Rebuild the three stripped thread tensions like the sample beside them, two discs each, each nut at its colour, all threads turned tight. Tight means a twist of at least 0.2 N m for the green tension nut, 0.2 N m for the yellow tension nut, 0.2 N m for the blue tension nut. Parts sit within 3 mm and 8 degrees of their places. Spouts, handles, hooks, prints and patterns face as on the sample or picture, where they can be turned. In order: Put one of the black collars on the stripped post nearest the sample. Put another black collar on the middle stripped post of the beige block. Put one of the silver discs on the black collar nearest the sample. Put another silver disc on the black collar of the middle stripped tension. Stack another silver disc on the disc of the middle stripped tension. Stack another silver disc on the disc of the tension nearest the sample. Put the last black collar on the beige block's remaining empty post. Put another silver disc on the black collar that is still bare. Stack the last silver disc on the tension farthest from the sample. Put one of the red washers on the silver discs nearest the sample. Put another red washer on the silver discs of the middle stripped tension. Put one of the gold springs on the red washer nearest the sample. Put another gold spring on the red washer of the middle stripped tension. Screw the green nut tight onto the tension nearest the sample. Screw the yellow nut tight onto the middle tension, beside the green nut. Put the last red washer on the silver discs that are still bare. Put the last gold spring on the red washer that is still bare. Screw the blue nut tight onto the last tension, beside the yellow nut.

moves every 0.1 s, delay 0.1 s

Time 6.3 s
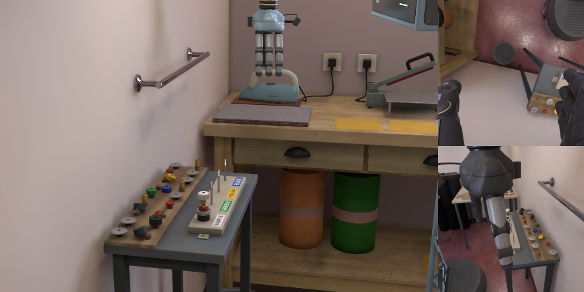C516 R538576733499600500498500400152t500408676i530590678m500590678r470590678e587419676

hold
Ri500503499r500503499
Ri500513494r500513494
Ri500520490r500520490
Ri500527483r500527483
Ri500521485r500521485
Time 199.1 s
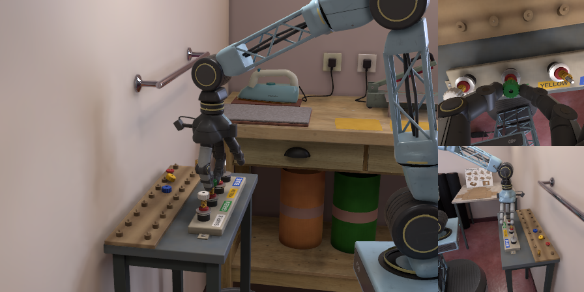C516 R495632616499600500541500591020t500477675i530626655m500521677r470628654e594518576

hold
hold
R498499500499508500500
R498499500500519500500
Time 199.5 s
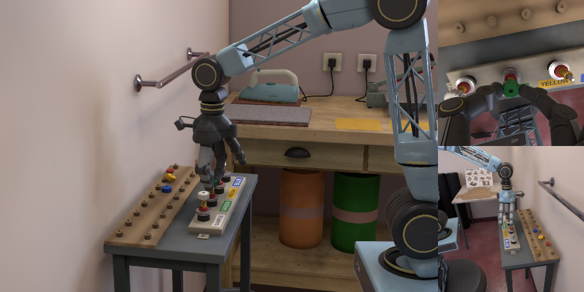C516 R495632616500600500545500589020t500477675i530626655m500520677r470628654e594518576

R498499500500531500500
R498499501500539500500
R497499501500544501500
R498499500500543500500
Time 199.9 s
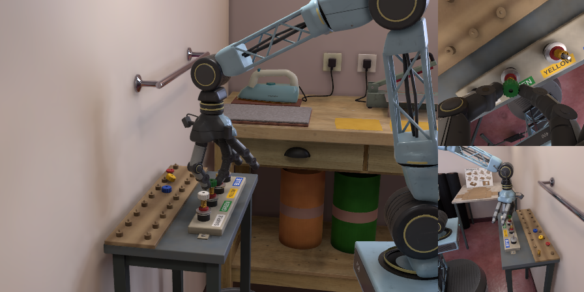C516 R495631616500600500582500557020t500477674i530626655m500520677r470628654e593518576

R498499502500534501500
R497499504500523500500
R498499506500512501500
hold
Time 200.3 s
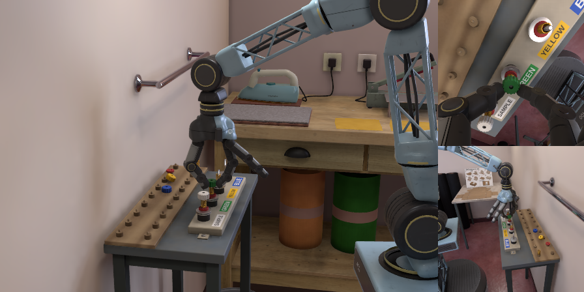C516 R495632614500600499597500525016t500479674i530626655m500519677r470628654e593518575

hold
R498499508501501500500
hold
R498499507
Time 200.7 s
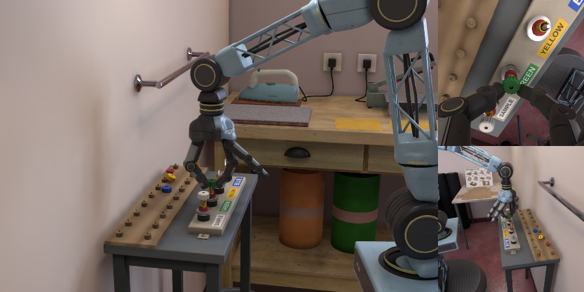C516 R495632614500600500597500524016t500479674i530626655m500518677r470628654e593518575

hold
R498499507500500501500t500512495m500479491r500499501
Rt500499500m500499500r500500501
R498499508500499501500m500501500
hold
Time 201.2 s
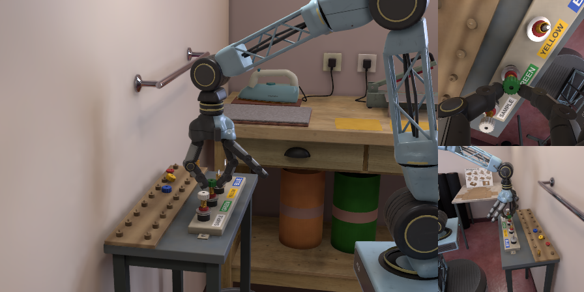C516 R495631616500600499597500525023t500476675i530626655m500522678r470628654e593518575

R500500503501498500500t500501499m500498499r500500499
R500500501501498500500t500500499m500498499
R500500500500497500500t500497499m500501499r500503497
hold
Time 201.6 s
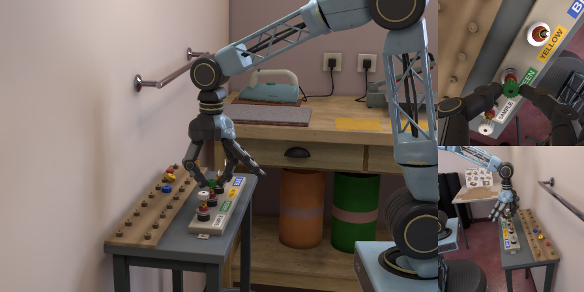C516 R494631616500600500596500527026t500474674i530626655m500523678r470624657e593518576

R500499500500492500500m500501499
R500500500500483500500t500500501r500502497
R501500501500472500500t500501500
R501500501500463500500r500502498
